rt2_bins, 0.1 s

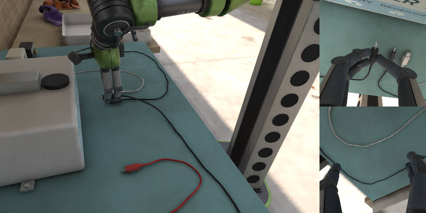R 532 40 137, 3 2 -100, 98 -17 3, 126, tips 0 -75 146, 12 74 147, -12 74 147. L 498 330 76, -1 0 -100, 42 -91 0, 7, tips 0 14 145, 12 -10 146, -12 -12 146. Base. Camera 378 843 412, -2 -81 -58, -100 -2 6

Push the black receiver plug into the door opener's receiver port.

0 128 128 128 128 128 128 0 128 128 128 128 128 128 128 128 128 132 127 126 128 128 128 255 128 126 127 128 129 127 128 130 127 128 128 128
